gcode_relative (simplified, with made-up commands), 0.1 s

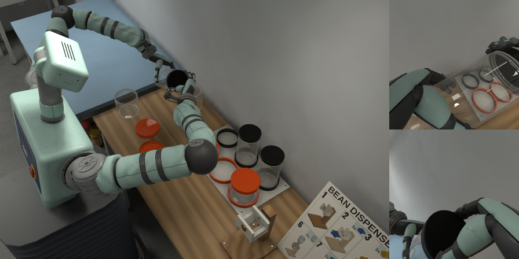R 521 36 295, -5 94 -34, 93 17 32, 79, tips 12 -7 104, 18 85 105, 3 84 106. L 522 122 240, -31 -75 -59, -95 16 28, 71, tips 11 3 104, 17 -82 105, 3 -79 106. Base. Camera 7 -872 1173, 37 57 -74, 84 -54 0

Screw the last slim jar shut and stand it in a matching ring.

T1 G91 G1 X-0.3 Y0.7 Z-1.1 A-0.4 B9.5 C-5.3 S64.1
T2 G91 G1 X0.0 Y0.0 Z0.0 A0.0 B0.0 C0.0 S56.4
